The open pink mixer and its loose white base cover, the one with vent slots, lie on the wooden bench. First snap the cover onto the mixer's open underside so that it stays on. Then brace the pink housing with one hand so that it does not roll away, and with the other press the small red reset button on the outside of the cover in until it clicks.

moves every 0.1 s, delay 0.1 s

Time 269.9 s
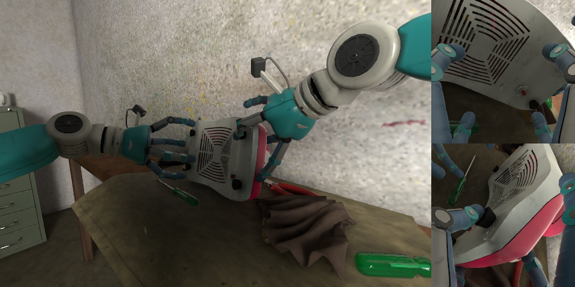C513 R518521349452554569587520544055t500465623i575500622m500534623r422500621e577490248 L483528363593521531521402502097t500557623i554500623m500446623r445500623e387531292 E544512

L498496510500497500500t500493500i487500500m500513500r512500500
L497496510500496500500t500492500i488500500m500512500r512500500
L497496510500496500500t500492500i488500500m500512500r512500500
L497496510500497501500t500492500i488500500m500512500r512500500
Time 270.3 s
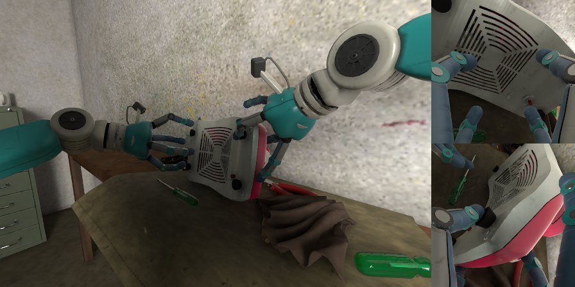C513 R518521349452554569587520544055t500465623i575500622m500534623r422500621e577490248 L481526368591520536521402503076t500549623i540500623m500460623r458500623e387530294 E544512

L497496510500497501500t500492500i488500500m500512500r512500500
L498496510500497500500t500489500i488500500m500512500r512500500
L498496510500497500500t500488500i495500500m500505500r507500500
L498496511500496500500t500488500i495500500m500505500r505500500
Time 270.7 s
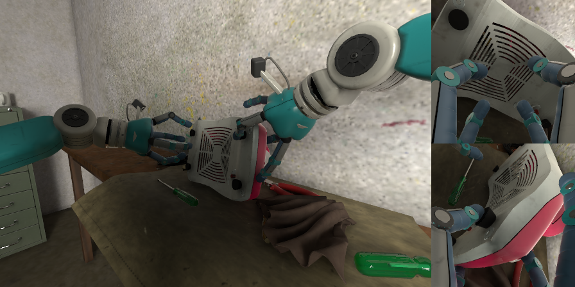C513 R518521349452554569587520544055t500465623i575500622m500534623r422500621e577490248 L480525372589521539521402504056t500540623i529500623m500471623r470500623e387529296 E544512

L497496511500496500500t500487500i497500500m500503500r504500500
L497496510500497500500t500492497i486500495m500514495r514500495
L498496510500497501500t500497500i498500500m500502500r502500500
L498496510500496501500t500493497i490500496m500510496r510500496
